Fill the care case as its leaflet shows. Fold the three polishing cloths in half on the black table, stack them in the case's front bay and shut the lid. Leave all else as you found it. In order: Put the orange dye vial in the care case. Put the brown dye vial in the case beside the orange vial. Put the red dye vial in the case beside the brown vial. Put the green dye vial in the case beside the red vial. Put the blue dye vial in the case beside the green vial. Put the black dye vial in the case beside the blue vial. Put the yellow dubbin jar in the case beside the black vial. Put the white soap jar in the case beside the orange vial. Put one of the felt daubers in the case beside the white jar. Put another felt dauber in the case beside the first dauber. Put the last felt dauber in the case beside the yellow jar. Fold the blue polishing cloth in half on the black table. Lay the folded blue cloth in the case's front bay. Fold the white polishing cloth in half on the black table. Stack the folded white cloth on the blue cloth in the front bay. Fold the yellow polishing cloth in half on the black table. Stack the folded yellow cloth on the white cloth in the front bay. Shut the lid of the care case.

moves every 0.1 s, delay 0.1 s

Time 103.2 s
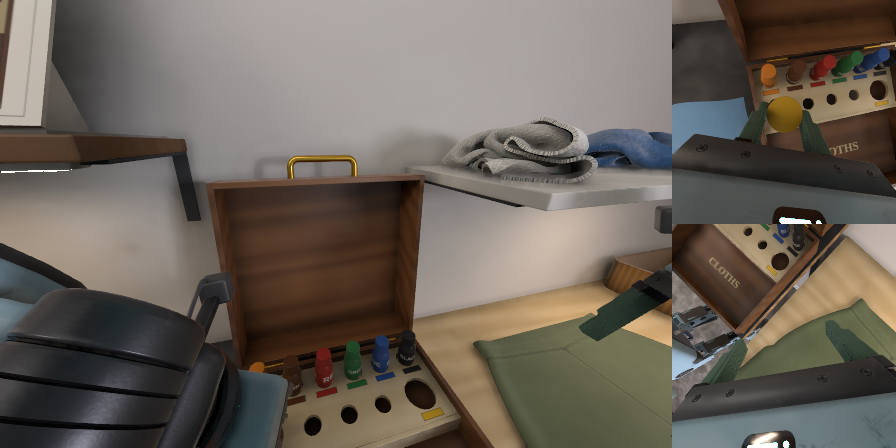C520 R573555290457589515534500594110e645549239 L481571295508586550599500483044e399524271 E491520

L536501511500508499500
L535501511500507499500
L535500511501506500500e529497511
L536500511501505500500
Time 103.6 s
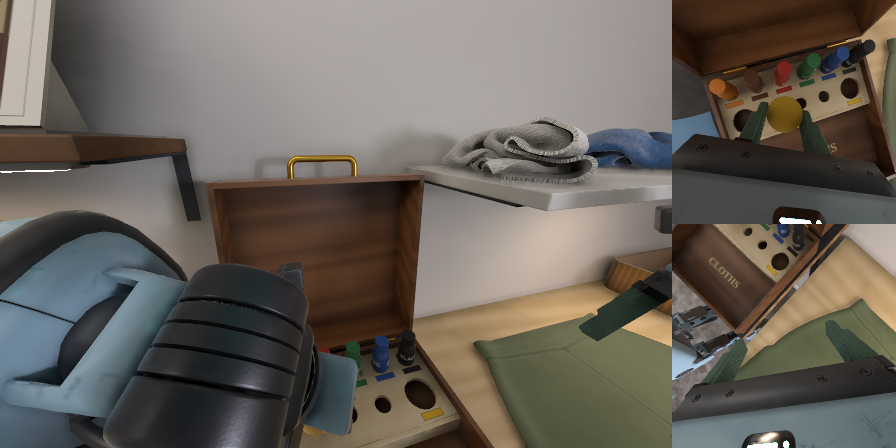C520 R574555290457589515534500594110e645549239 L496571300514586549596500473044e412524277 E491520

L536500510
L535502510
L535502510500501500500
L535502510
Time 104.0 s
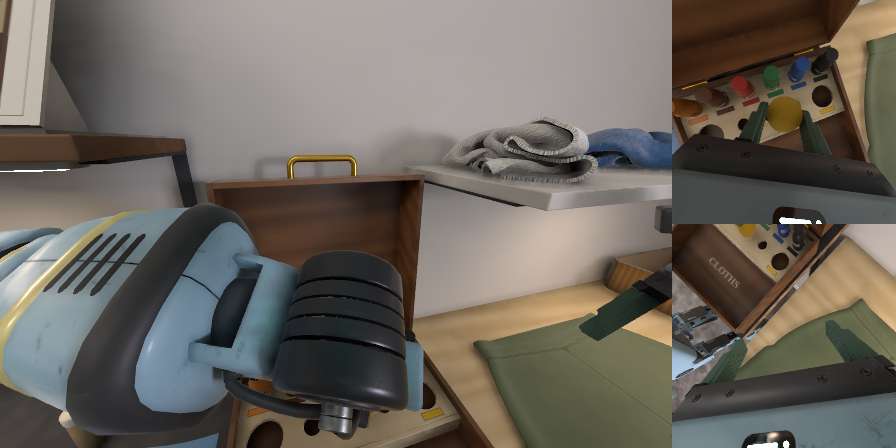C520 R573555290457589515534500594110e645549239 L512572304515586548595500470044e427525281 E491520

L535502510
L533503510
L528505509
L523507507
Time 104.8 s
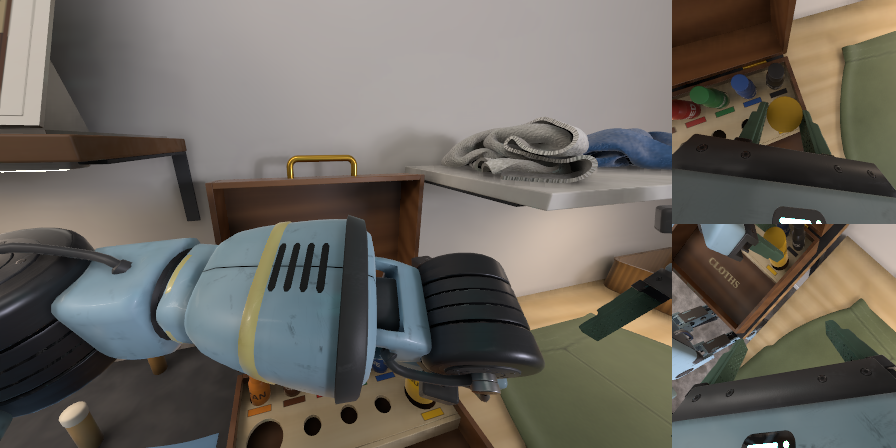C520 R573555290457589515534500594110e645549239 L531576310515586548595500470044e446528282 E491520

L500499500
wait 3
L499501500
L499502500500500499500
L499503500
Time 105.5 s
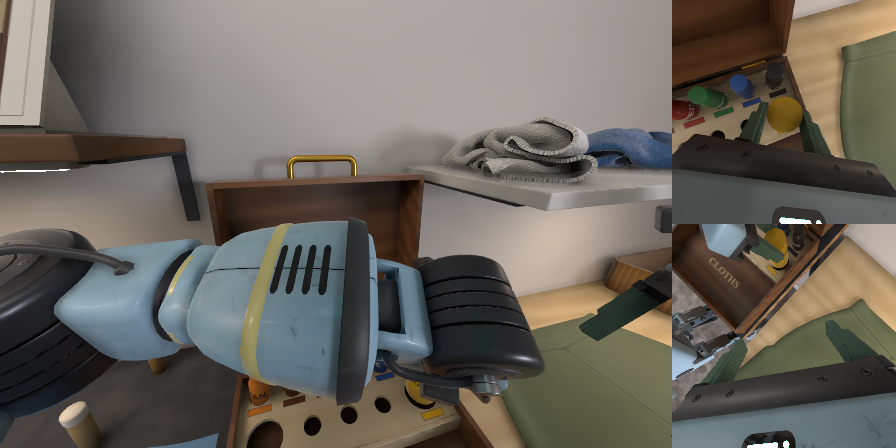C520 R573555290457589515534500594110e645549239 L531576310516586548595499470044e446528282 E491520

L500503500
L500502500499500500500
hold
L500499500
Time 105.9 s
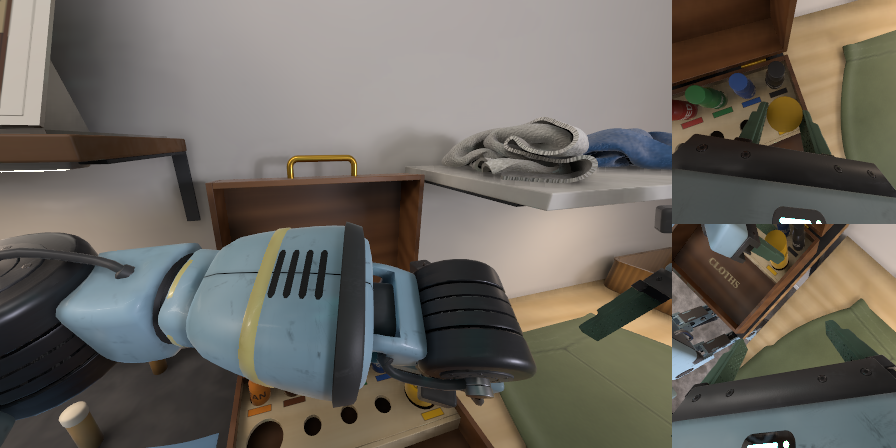C520 R573555290457589515534500594110e645549239 L531577310516587547595499470044e445529282 E491520

hold
hold
L501502500
L501503500
L501504499
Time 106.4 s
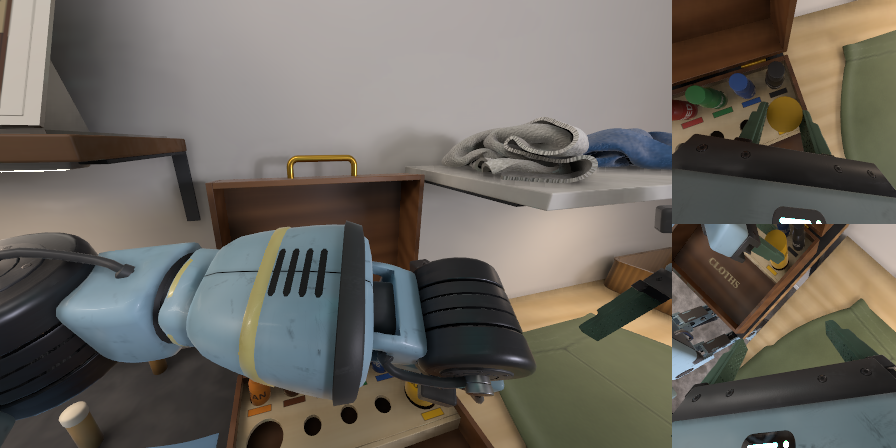C520 R573555290457589515534500594110e645549239 L531577310516587547595499470044e446529283 E491520

L500505499
L500507500
L500508500
L500509500
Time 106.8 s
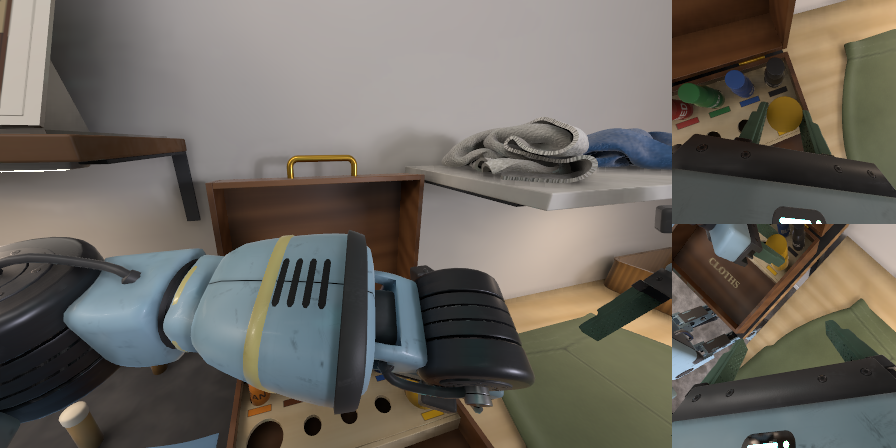C520 R573555290457589515534500594110e645549239 L531580310516587547595499470044e446530283 E491520

L500509500
L500507500
L500505500
L500503500
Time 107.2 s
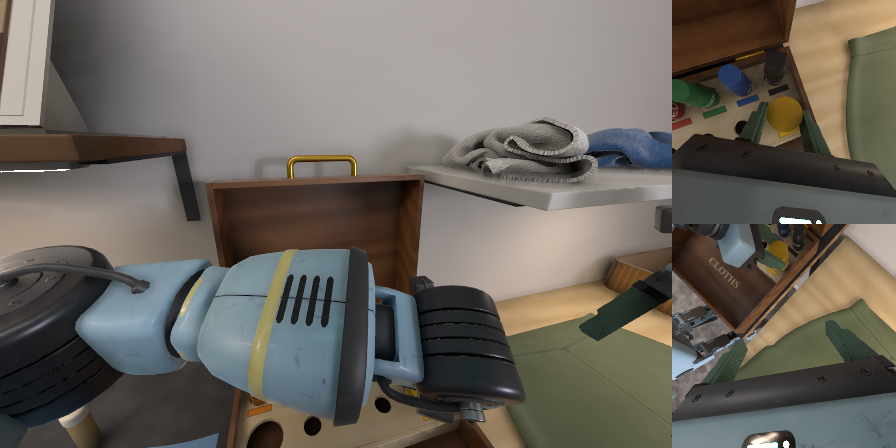C520 R573555290457589515534500594110e645549239 L531583310516587547595499470044e446532283 E491520

hold
hold
L499502500500500500513
hold
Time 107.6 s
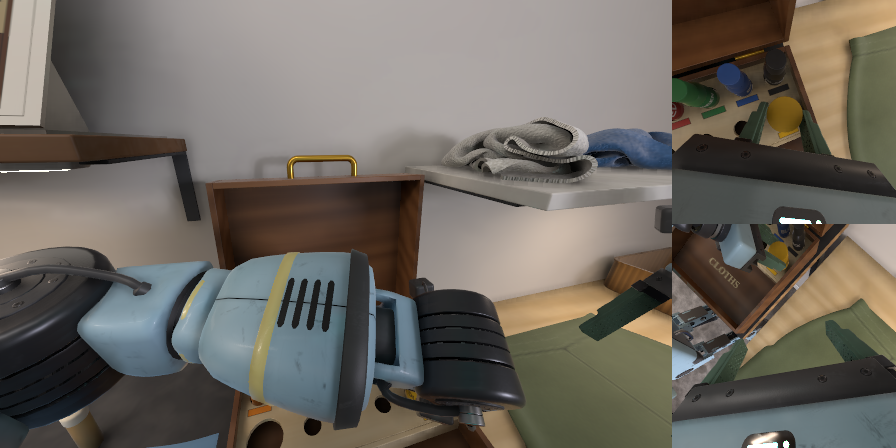C520 R573555290457589515534500594110e645549239 L531584310516586548595499470052e446532283 E491520

hold
hold
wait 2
L500495498
L500490495
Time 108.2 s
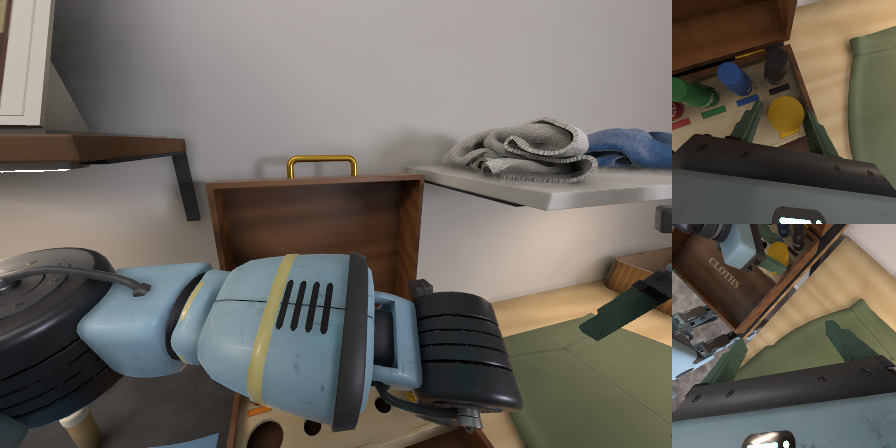C520 R573555290457589515534500594110e645549239 L531584310516586548595499470057e446532283 E491520

L498483492
L494478489
L486480489500497500500
L477485490500495500500
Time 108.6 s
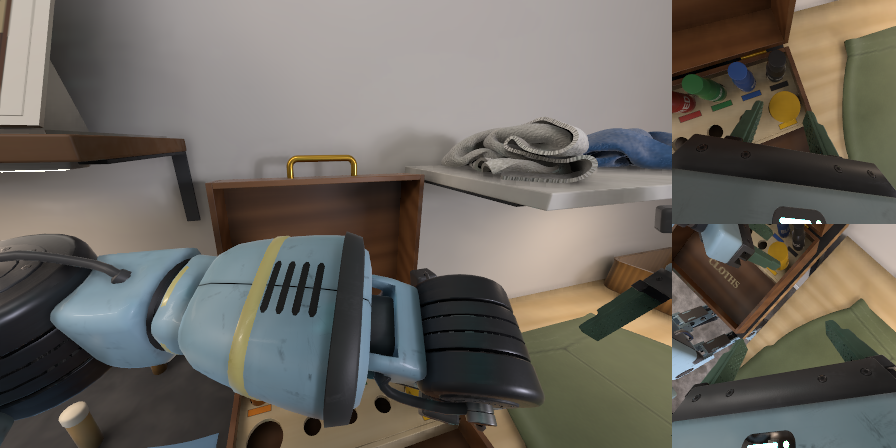C520 R573555290457589515534500594110e645549239 L529576306516586548596499471057e443527282 E491520

L466488492500494501500
L456490493500494501500
L450492494500494500500e456492493
L449495494500493500500e455494491
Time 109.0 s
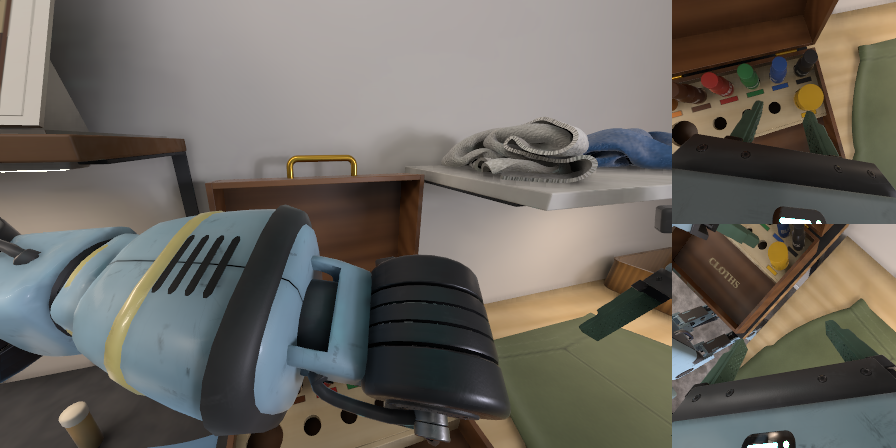C520 R573555290457589515534500594110e645549239 L513571302511586550598499479057e427523280 E491520

L451497494499493500500e458496489
L454498495499494501500
L456498496500494501500
L457498495500493500503
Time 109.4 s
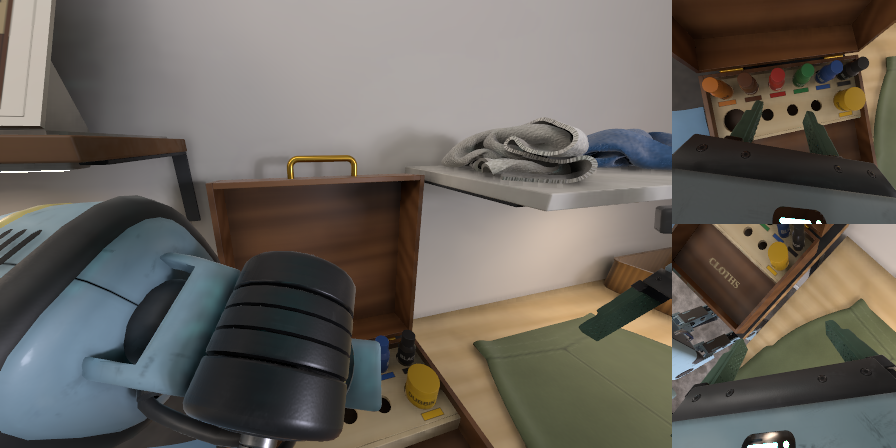C520 R573555290457589515534500594110e645550239 L494570300507586550599499488057e413522277 E491520

L456498495500493500500
L456499496499494501500
L456499497499494501500
L456499497500493500500
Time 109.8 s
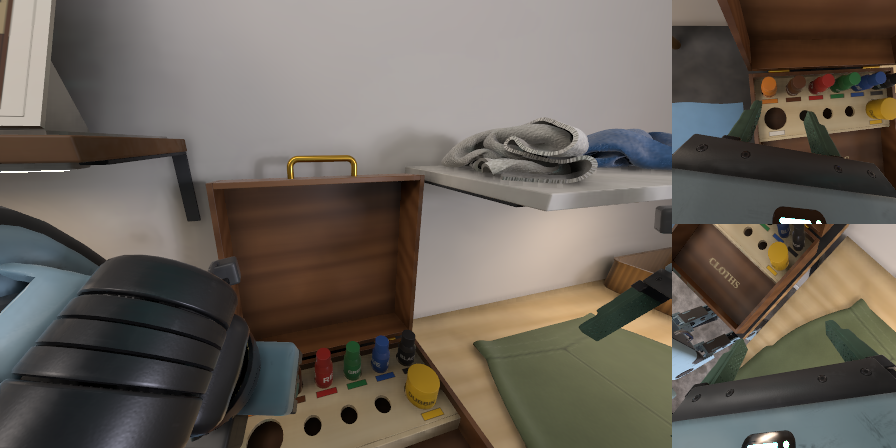C520 R573555290457589515534500594110e645550239 L472569298501586550600500498060e393525267 E491520

L456499495500493500500e465505473
L457499495500494500500e466505470
L457500495500494500500e469508469
L457500494500494501500e470510468
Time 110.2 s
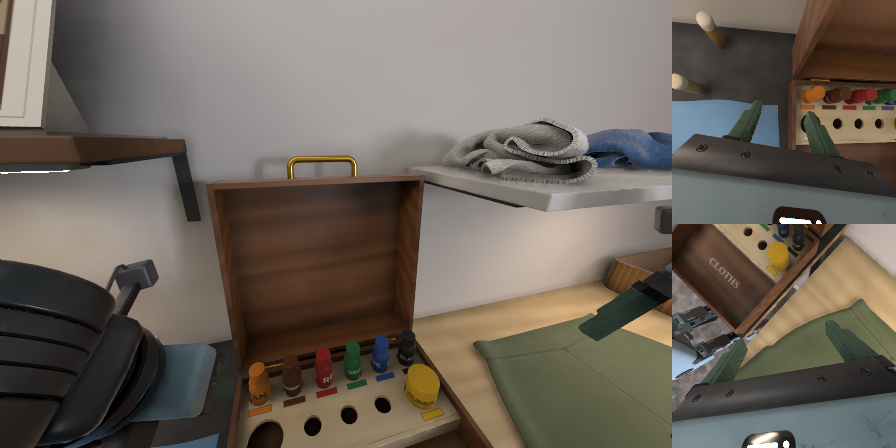C520 R573555290457589515534500594110e645550239 L453569296497586551600499508060e377528254 E491520

L457500492500494501500e471510465
L457500491500493500500e475509463
L457500490499493500500
L458500489499494500500
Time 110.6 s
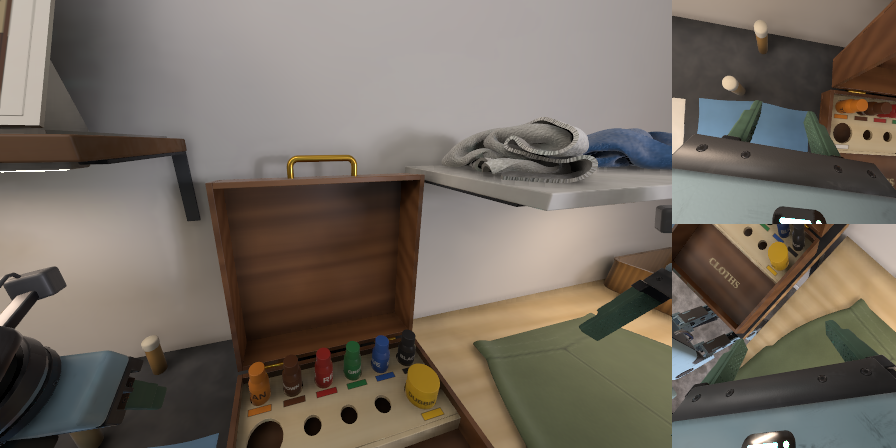C520 R573555290457589515534500594110e645550239 L434569293492586550598499518060e365533237 E491520

L458500489500494500500
L457500489500493500500
L457500490500493501500
L460500491500494501500
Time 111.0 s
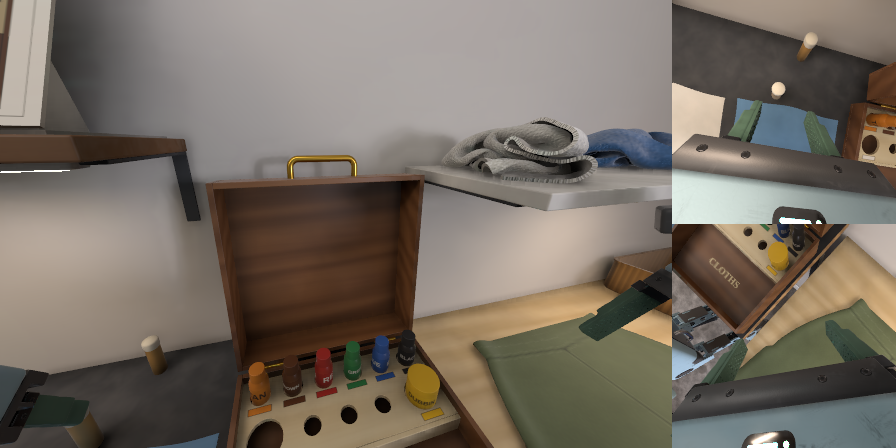C520 R573555290457589515534500594110e645550239 L415569288487586549596499527060e358540219 E491520

L476500494
L492500498500499500500
hold
hold
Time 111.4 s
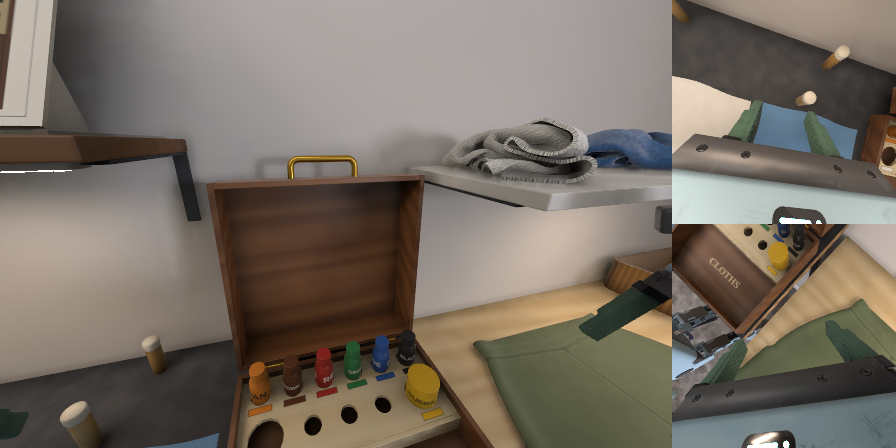C520 R573555290457589515534500594110e645550239 L406569286485586548595499531060e356542213 E491520

L482500496500497500503
L463500491500494500500
L456500489500494500500
L456501489500494500500
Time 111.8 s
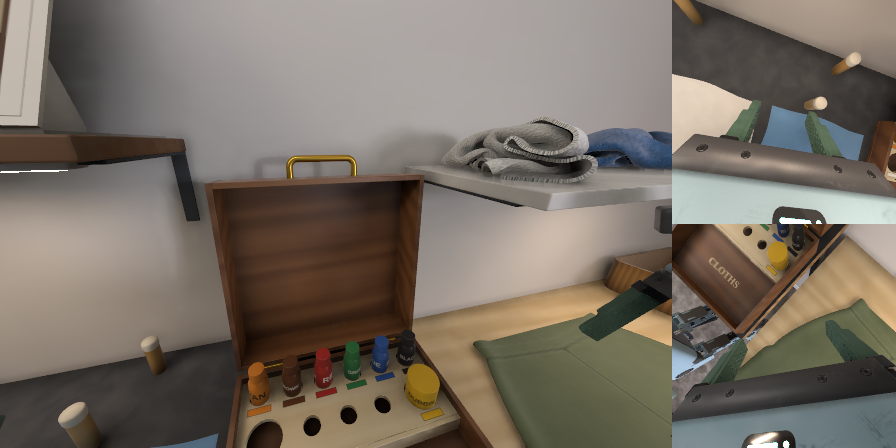C520 R573555290457589515534500594110e645550239 L396569283482587547593499536063e355546202 E491520

L456501489500493500500
L457501489500493501500
L457502489500494501500
Re500500501 L457502489500494500500e504512477
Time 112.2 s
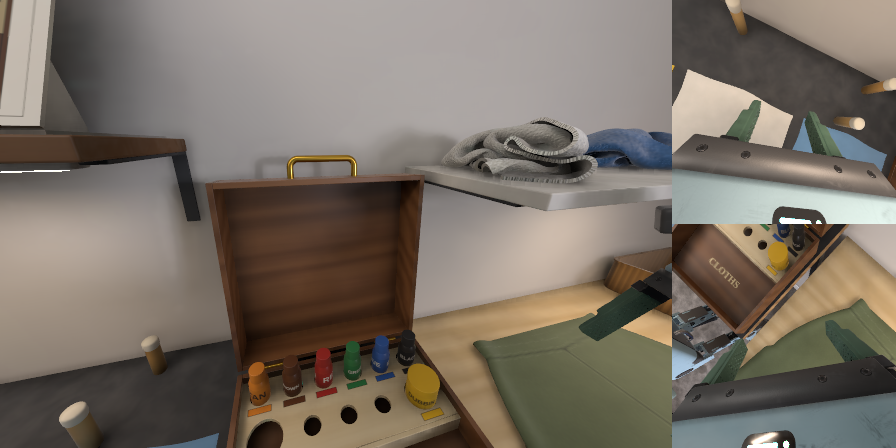C520 R573555290457589515534500594110e645550239 L379569279478587545590499544063e356549191 E491520

L457501490500493500500
Re501497498 L457502492500493500500
L457502493500494501500
L456502494500494501500
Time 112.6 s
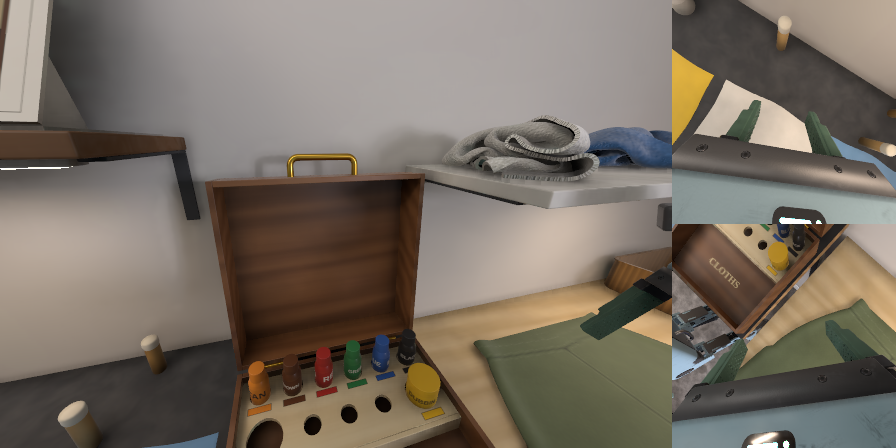C520 R574554290457589515534500594110e645548239 L358570274474587542584499554063e358553181 E491520

L457502497500493500500
L457503499500493500500
L456504500500494501500
L455504501500494501503
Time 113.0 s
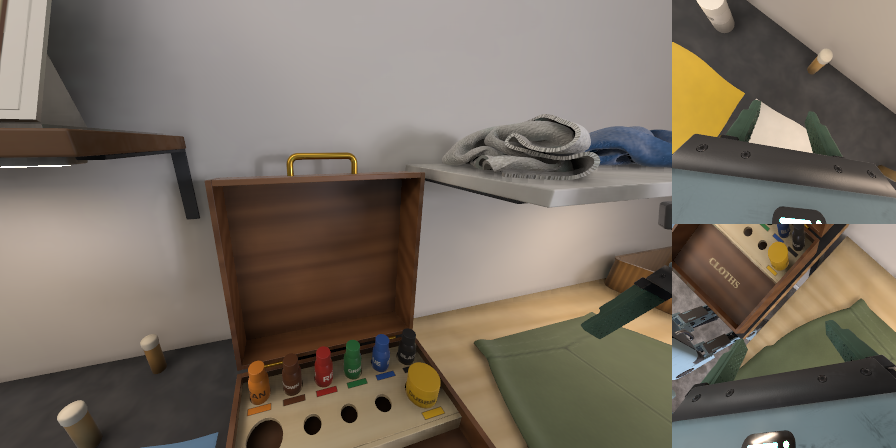C520 R574554290457589515534500594110e645548239 L338571273470587540579499561063e358553180 E491520

L454504502500493501500
L453504504500493501500
L454506505500494500500
L455507505501494500500
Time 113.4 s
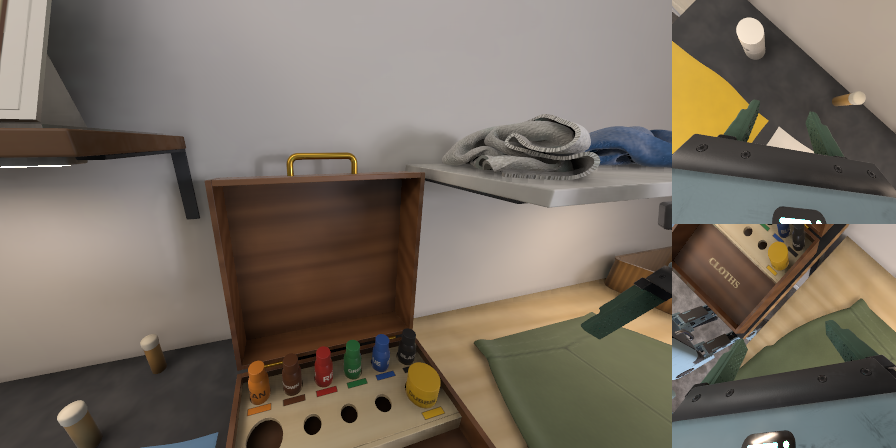C520 R574554290457589515534500594110e645548239 L318573274466587536573500569066e357551186 E491520

L457508506501493501500
L459509508500493501500
L463511509500495501500
L468513510500496501500
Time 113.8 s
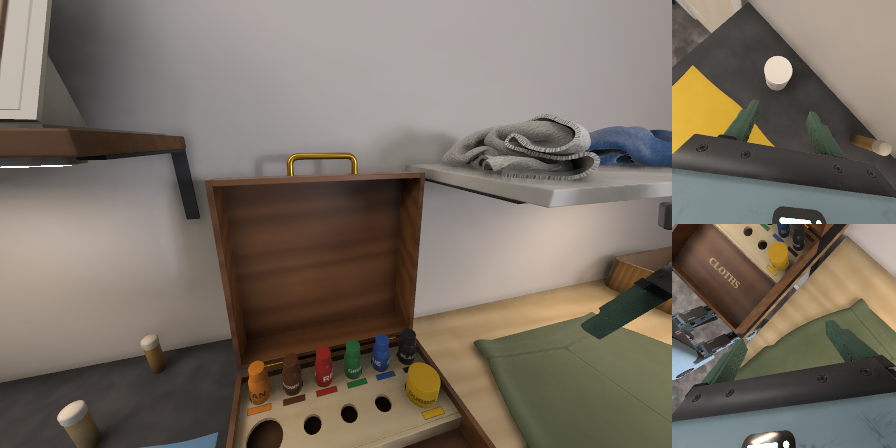C520 R574554290457589515534500594110e645548239 L299577277463587533566499575066e356549195 E491520

L474516513500497501500e499495524
Re500499499 L481518515e500495521
L489515513e500497515
L494509508e499499510
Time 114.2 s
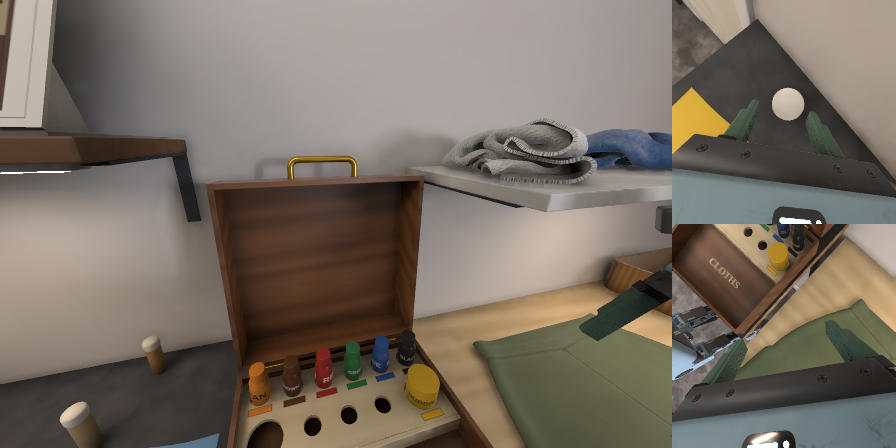C520 R573556290457589515534500594110e645549239 L289585282462587532563500577066e355549204 E491520

L498504503e499500504
L500501501e499500501
hold
hold
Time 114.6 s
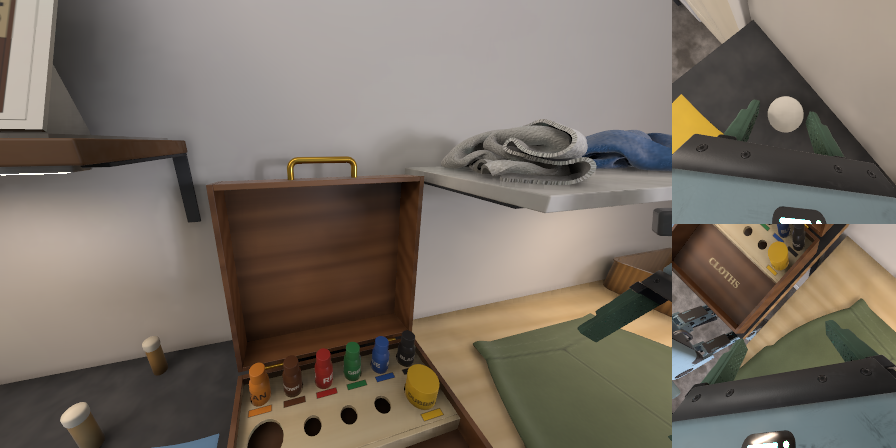C520 R573556290457589515534500594110e645550239 L288587284462587532563500577066e355549206 E491520

L500500501500500500495
L501500502
L501500502500500500495
hold
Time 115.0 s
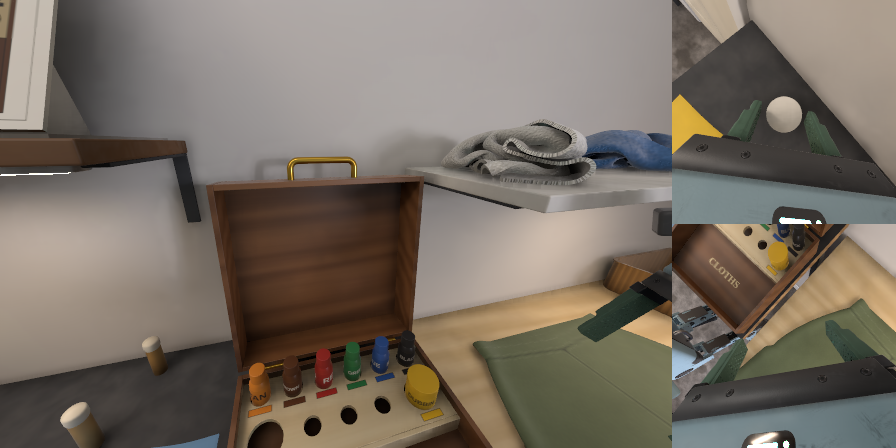C520 R573556290457589515534500594110e645550239 L288587284461587532563500577056e355549206 E491520

L500500500500500500495
hold
L500500500500500500495
hold
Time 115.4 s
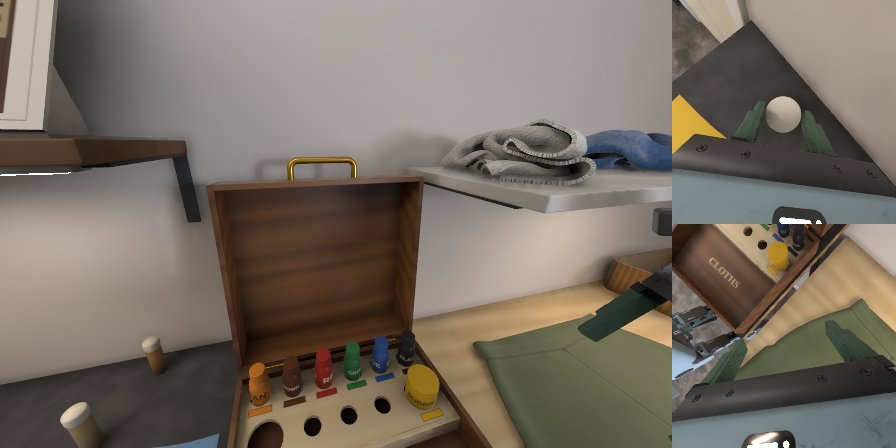C520 R573556290457589515534500594110e645550239 L288587284461587532563500577046e355549206 E491520

L500500500500500500495
hold
hold
L500500500500500500495
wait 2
L502497498
L504493497
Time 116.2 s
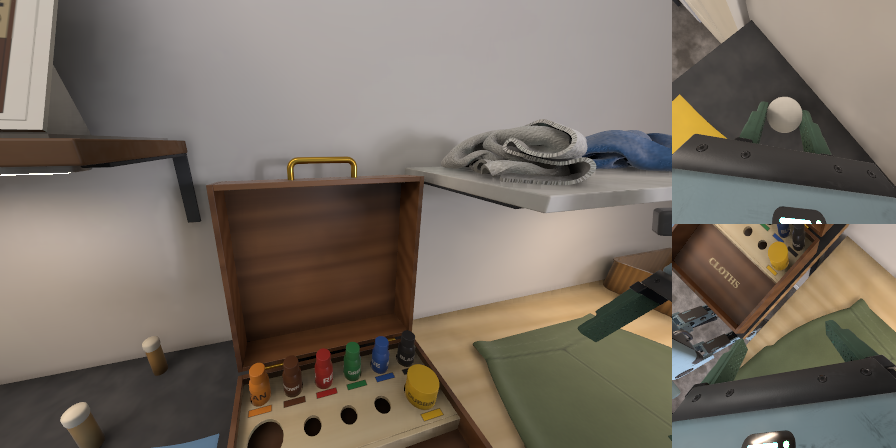C520 R573556290457589515534500594110e645550239 L288587284461587532563500577044e355549205 E491520

L507488494
L513485492
L520486488
L527489485500501499500
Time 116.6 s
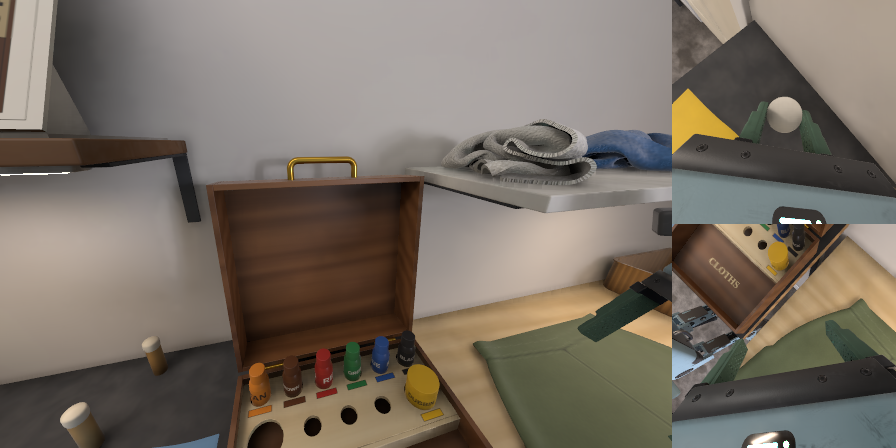C520 R573556290457589515534500594110e645549239 L293582281461586532563500577044e355549199 E491520

L532491484e502508471
Re500498500 L535493485e503511473
L538494486500501500500
L539494488
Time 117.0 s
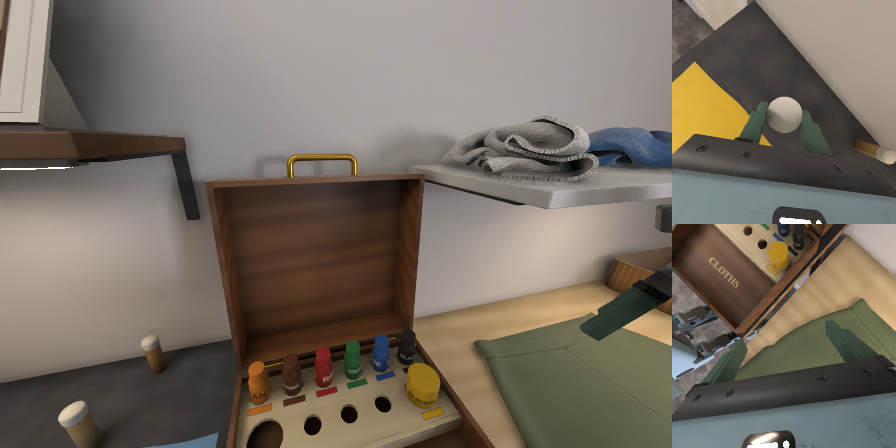C520 R573555290457589515534500594110e645548238 L307577274461586533564500577044e357552187 E491520

L539494491500502499500
L538493495500502499500
Re500500501 L537493499500504499500e502504494
L537493501500506499500e502506497
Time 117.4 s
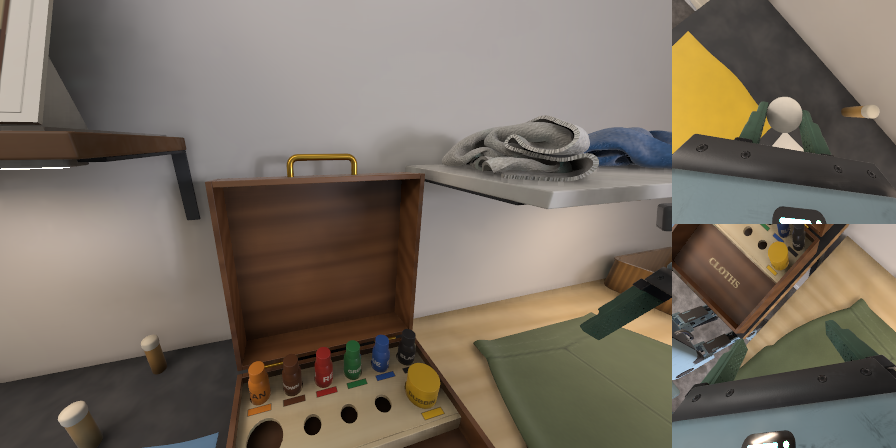C520 R573555290457589515534500594110e645548239 L324574271462586534566500575044e358553181 E491520

L538492502500507499500
L538492502500507500500
L538492502499506500500
L538492503500507499500
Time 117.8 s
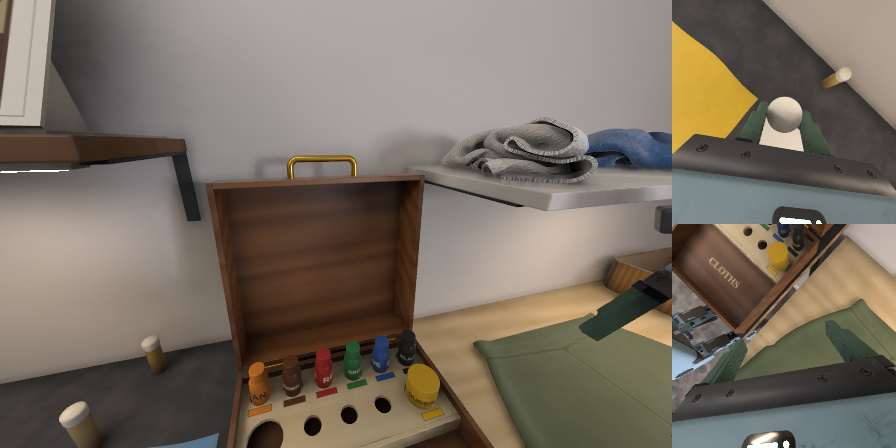C520 R573555290457589515534500594110e645549239 L340571271466586537573500568044e358554181 E491520

L538493504500507499500
L538493503500507500500
L538493503500507500500
L537494504500506499500
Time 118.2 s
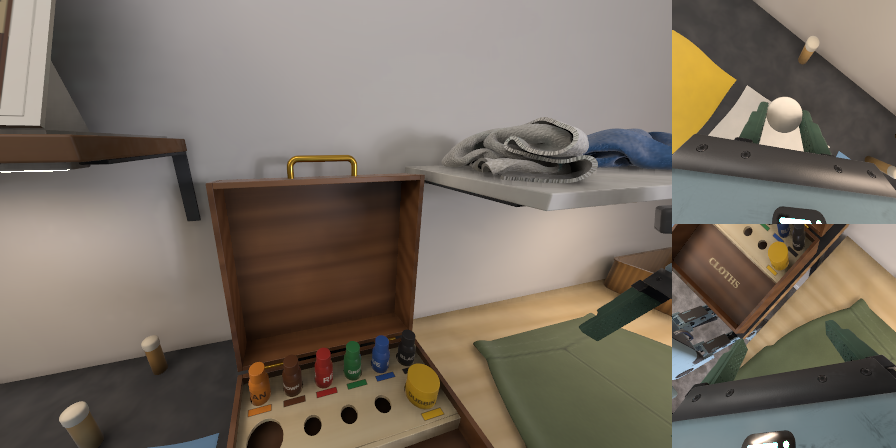C520 R573555290457589515534500594110e645549239 L357568272470586541580500560044e358553183 E491520

L537496505500506499500
L537496505500507500500
L537496506500507500500
L535497507500506500500
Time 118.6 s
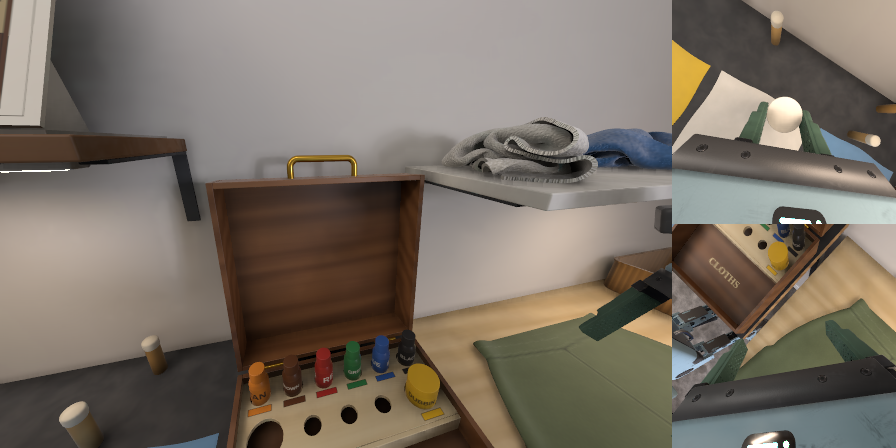C520 R573555290457589515534500594110e645549239 L373566274474586543585499552044e356550189 E491520

L522499505499504500500
hold
hold
hold
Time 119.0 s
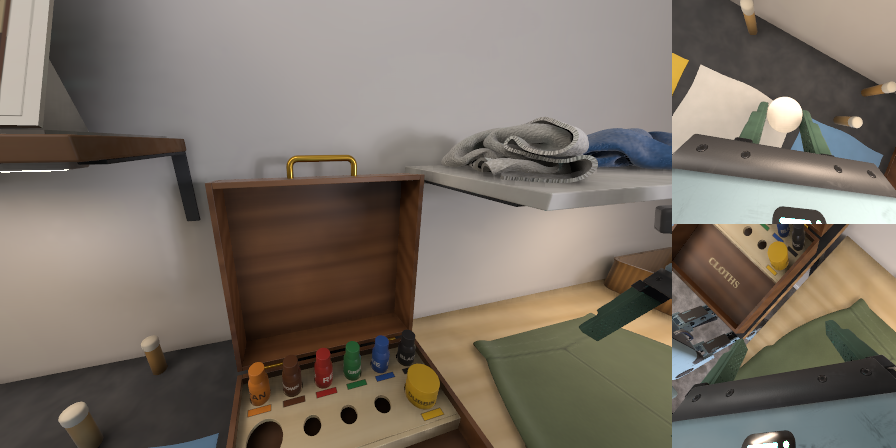C520 R573555290457589515534500594110e645549239 L381565276476587544588500548044e356548193 E491520

hold
hold
L516498504500503500500
L532497509500506500500
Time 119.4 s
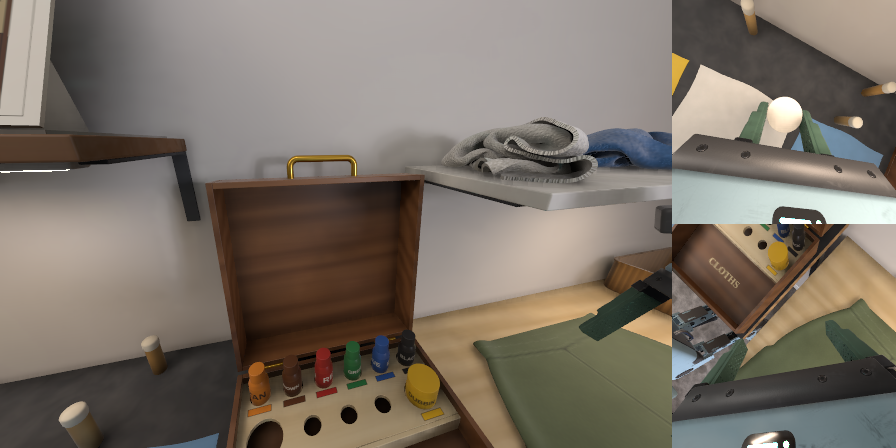C520 R574555290457589515534500594110e645549239 L384565277477587545589500546044e356548195 E491520

L538497511500507500500
L538498511500506499500e501488529
L537498511500506499500e502485530
L537498511500507500500e504484532
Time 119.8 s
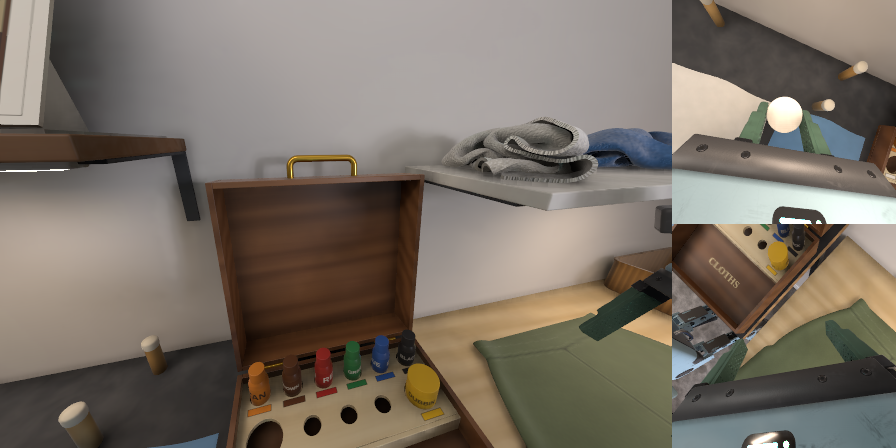C520 R573555290457589515534500594110e645549239 L400564282482587547593499538044e356542208 E491520

L537499510500507500500e505485531
L538499509500507500500
L538499507500507500500
L538501506500507499500
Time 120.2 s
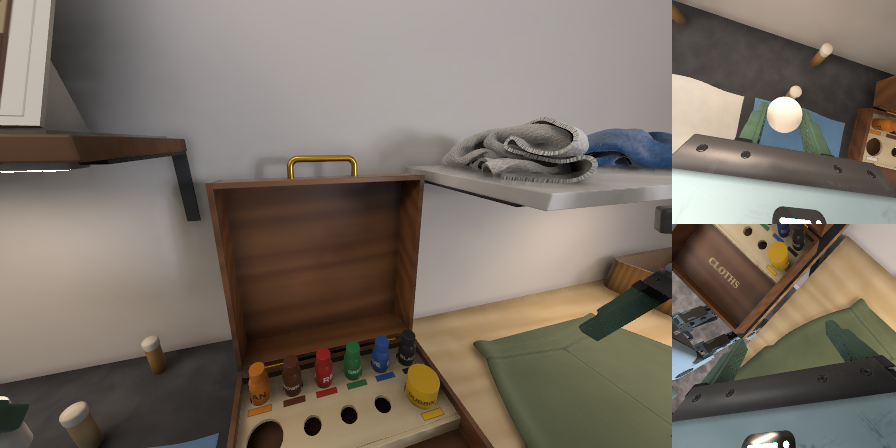C520 R573555290457589515534500594110e645549239 L417563286486587548596500528044e359536223 E491520

L537502506500506499500
L537502505501506500500
L538502505501507500500e518486532
L538503505500507500500e520486532
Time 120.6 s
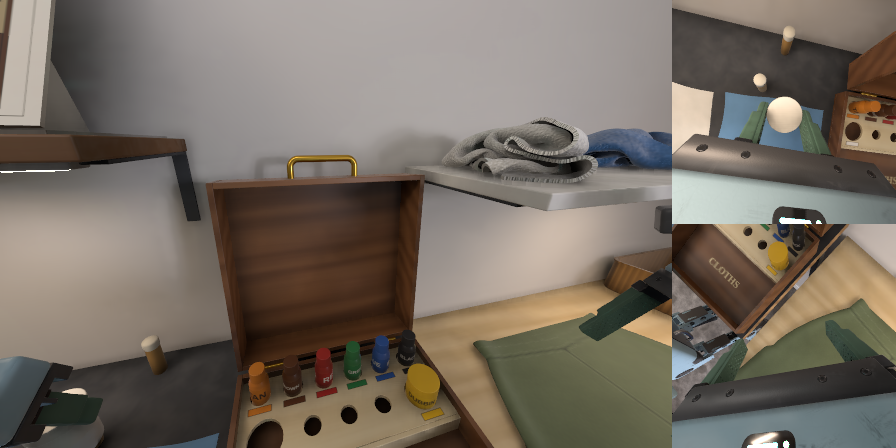C520 R573555290457589515534500594110e645549239 L433564288491586550598500518044e366530238 E491520

L538504505500507500500e521489532
L538504505500507500500e523491532
L537504505500506500500e523491530
L537504506500506499500e527493529
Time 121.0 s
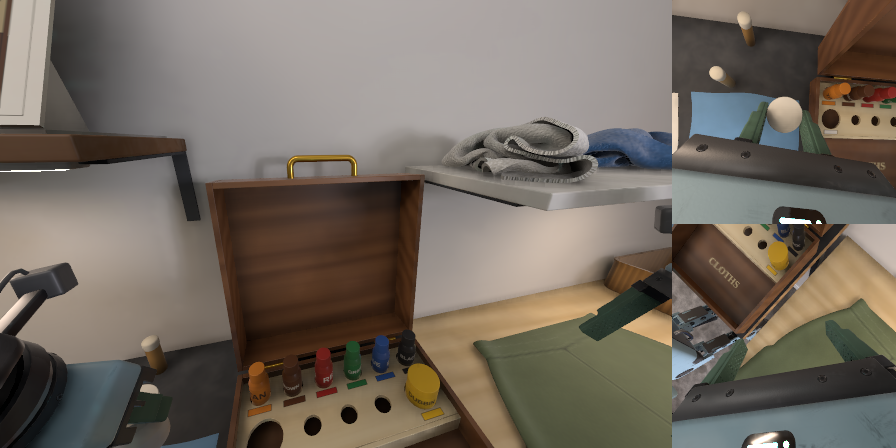C520 R574555290457589515534500594110e645549239 L450566290496586550600500508044e376526252 E491520

L538505506e530494530
L539506507e536493531
L538507508e538494529
L535508508e533496524
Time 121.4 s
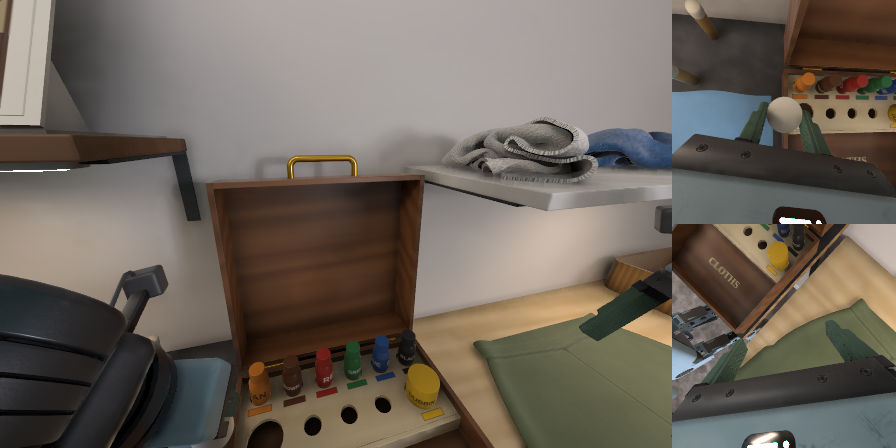C520 R573555290457589515534500594110e645549239 L467569293498586550600500505044e391523265 E491520

L526510505
L517513503
L509512502
L504509501
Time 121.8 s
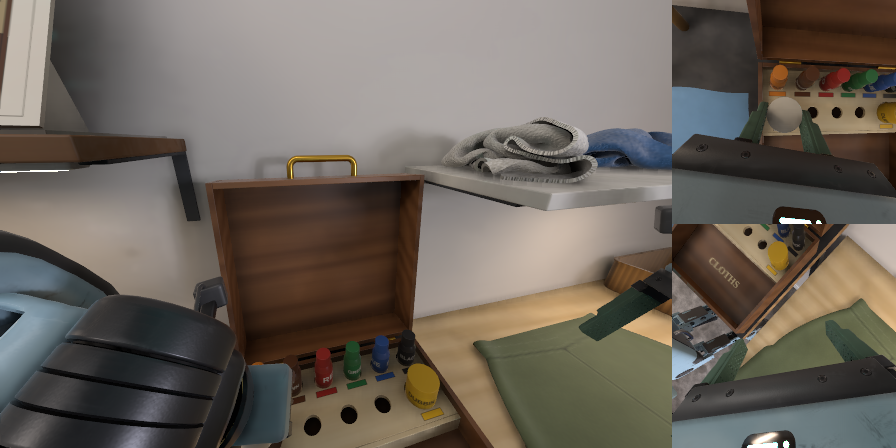C520 R573555290457589515534500594110e645549239 L475574295498586551600499505044e400524271 E491520

L502505500
hold
hold
hold
L499502500
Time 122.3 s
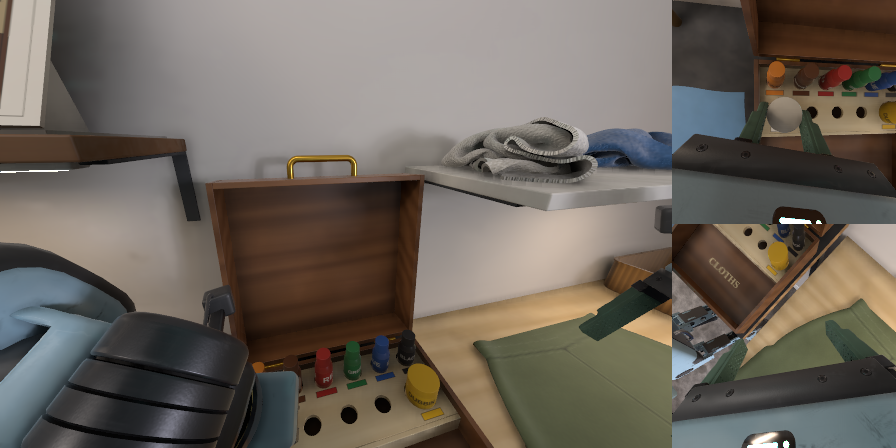C520 R573555290457589515534500594110e645549239 L476575295498586551600499505044e400525272 E491520

L499504501
L500505501500500499500
L500505501
hold
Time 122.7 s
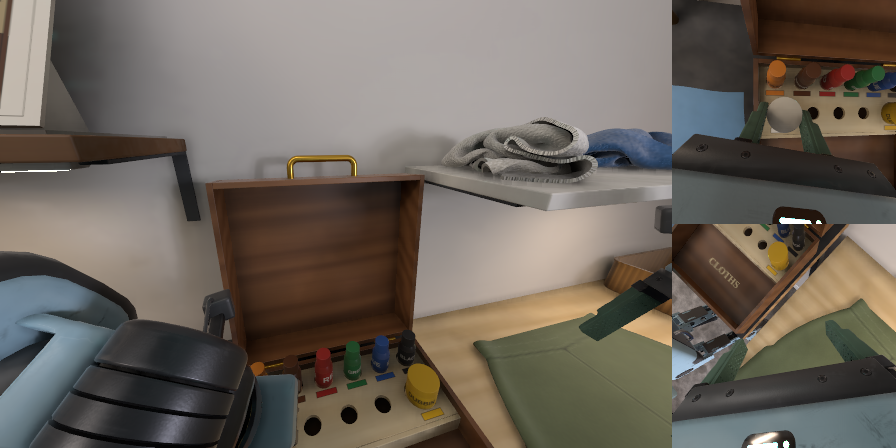C520 R573555290457589515534500594110e645549239 L476577296499586550600498505044e400526272 E491520

L500501500
L500500500
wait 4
L500502501
L500504501
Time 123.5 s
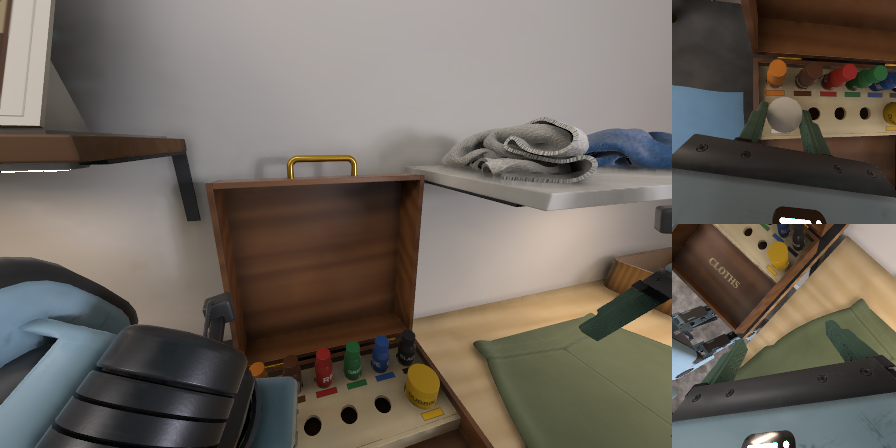C520 R573555290457589515534500594110e645549239 L476578296499586551600498505044e400527272 E491520

L500507500
L500509499
L500509499
L500509500
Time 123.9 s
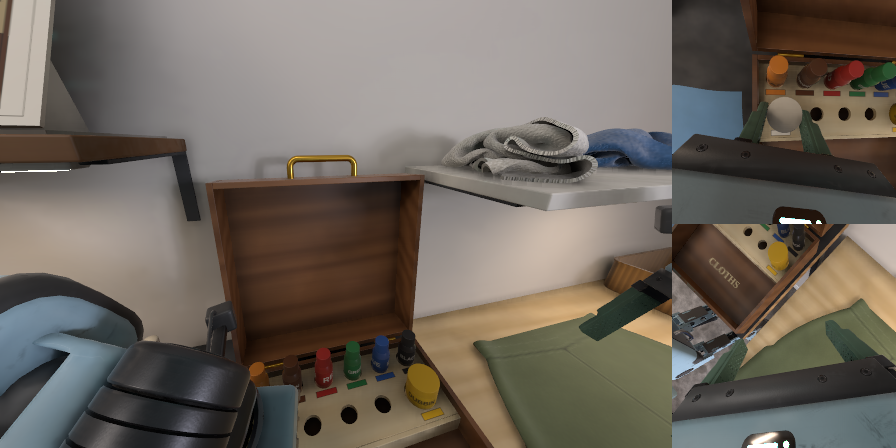C520 R573555290457589515534500594110e645549239 L476581296499586551600498505044e400529273 E491520

L500507500
L500505500
L500503500
hold
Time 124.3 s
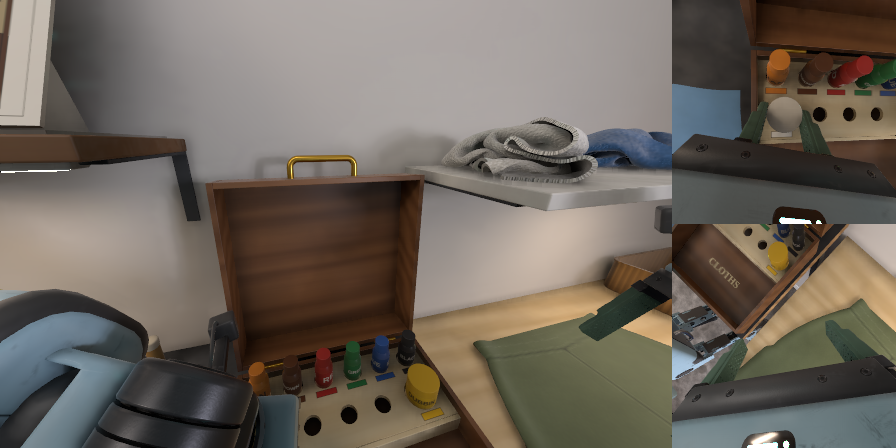C520 R573555290457589515534500594110e645549239 L476584296499586551600498505044e400530273 E491520

hold
L500502500500500499512
hold
hold
hold
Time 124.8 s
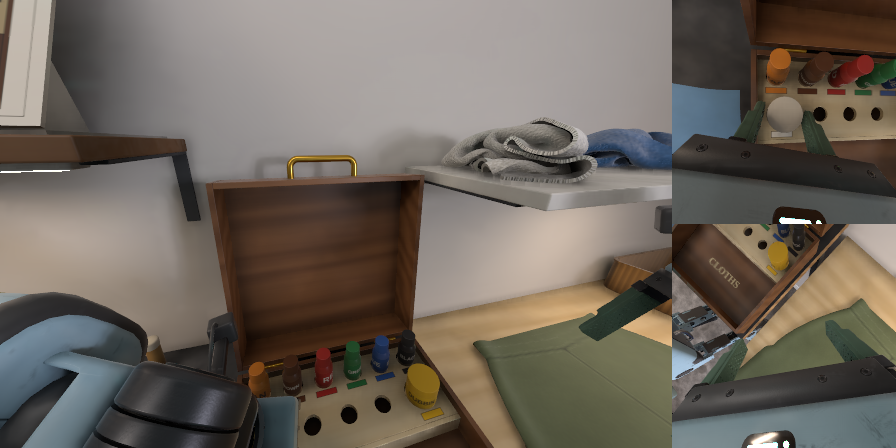C520 R573555290457589515534500594110e645549239 L476584296499586551600498505056e400530273 E491520

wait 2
L500496498
L500490495500500501500
L500483491
L499478489500501501500
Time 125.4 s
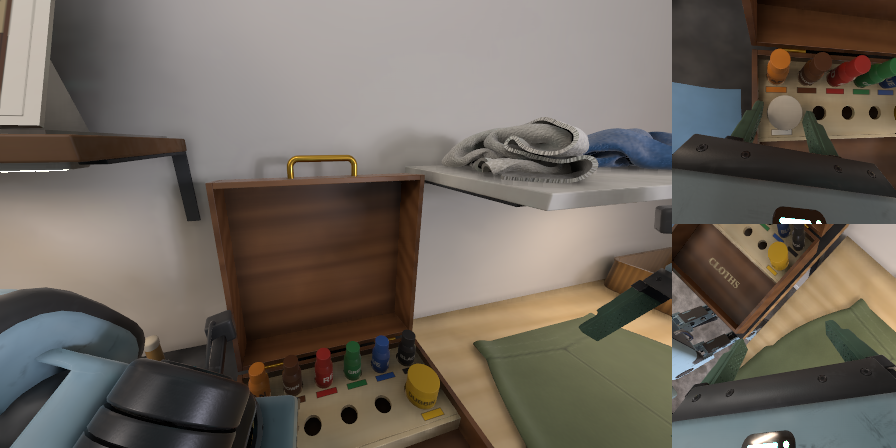C520 R573555290457589515534500594110e645549239 L476581294499586551600499505056e400528273 E491520

L490481491500500501500
L478487494500498501497e480492485
L462492497500497500500e465497474
L451494498500497500500e455506466
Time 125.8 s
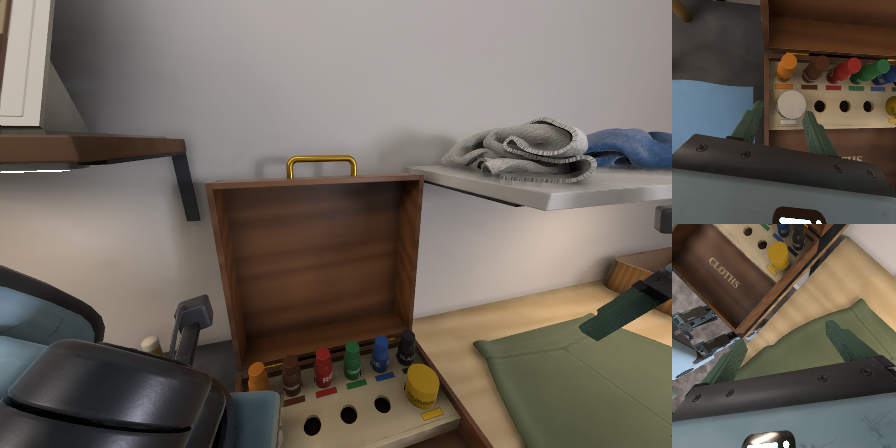C520 R573555290457589515534500594110e645549239 L469574291497586551600500506053e391524265 E491520

L449497498500497500500e455513463
L452499498499497500500e459513461
L455500498499497500500
L456501498500497501497
